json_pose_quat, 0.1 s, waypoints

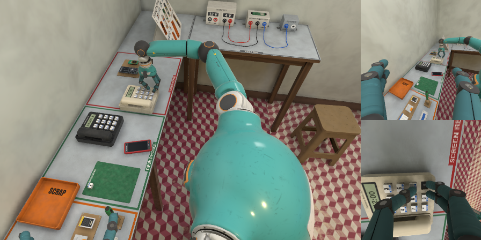R 506 -484 59, -8 -2 -100, -99 -15 8, 18, tips 0 -17 144, 12 18 147, -12 18 147. L 325 287 421, 57 -81 -17, -82 -55 -14, 126, tips 0 75 145, 12 -74 147, -12 -74 147. Base. Camera 103 334 879, 18 -61 -77, -96 -29 0
{"right": {"position": [0.506, -0.484, 0.059], "rotation": [0.032, 0.758, -0.651, -0.025], "gripper": 0.018, "thumb": [0.000, -0.017, 0.144], "index": [0.012, 0.018, 0.147], "middle": [-0.012, 0.018, 0.147]}, "left": {"position": [0.325, 0.287, 0.421], "rotation": [0.255, 0.651, -0.400, 0.592], "gripper": 0.126, "thumb": [0.000, 0.075, 0.145], "index": [0.012, -0.074, 0.147], "middle": [-0.012, -0.074, 0.147]}, "base": [0.000, 0.000, 0.000]}

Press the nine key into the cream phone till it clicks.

{"right": {"position": [0.504, -0.484, 0.055], "rotation": [0.033, 0.758, -0.651, -0.028], "gripper": 0.027, "thumb": [0.000, -0.024, 0.146], "index": [0.012, 0.021, 0.147], "middle": [-0.012, 0.021, 0.147]}, "left": {"position": [0.326, 0.286, 0.421], "rotation": [0.255, 0.652, -0.399, 0.592]}, "base": [0.000, 0.001, 0.000]}
